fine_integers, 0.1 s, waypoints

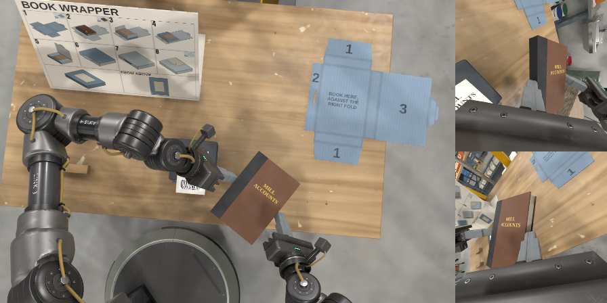R 509 97 149, 30 67 -68, 54 -70 -47, 0. L 467 249 148, 43 -57 -70, -1 -78 62, 0. Base. Camera 449 226 1270, 4 7 -100, 82 -57 0
50932,9655,14894,-23413,-5605,-6394,0,46739,24871,14845,24169,1769,5514,0,0,0,0

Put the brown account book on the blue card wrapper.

50796,9898,15054,-23341,-5537,-6426,12,46771,24575,14986,24064,1615,5465,0,1,0,-377
